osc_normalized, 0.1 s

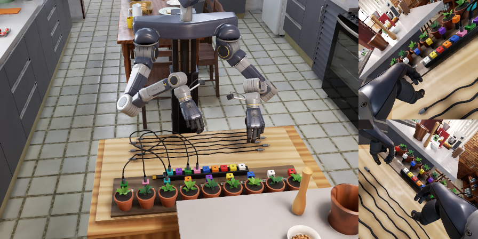R 490 -2 161, -2 13 -99, 95 30 3, 26, tips 15 27 124, 24 67 125, 6 68 125, -9 40 66, -22 39 59. L 541 229 123, 3 -2 -100, -100 4 -3, 18, tips 15 -31 124, 24 -64 125, 6 -65 125, -10 -40 66, -22 -39 59. Base. Camera 1816 -194 1125, -82 7 -56, 9 100 -2

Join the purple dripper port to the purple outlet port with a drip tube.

[0.004, 0.090, -0.077, -0.034, -0.014, 0.007, 0.46, 0.000, 0.000, 0.000, 0.000, 0.000, 0.000, 0.000, 0.000, 0.000, 0.000, 0.000, 0.000, 0.000, 0.000, 0.000, -0.046, 0.118, -0.056, 0.005, 0.008, 0.004, 0.64, 0.000, 0.021, 0.005, 0.000, 0.000, 0.000, 0.000, 0.008, 0.000, 0.000, 0.000, 0.000, 0.000, 0.000, 0.000, 0.000, 0.000, 0.000]
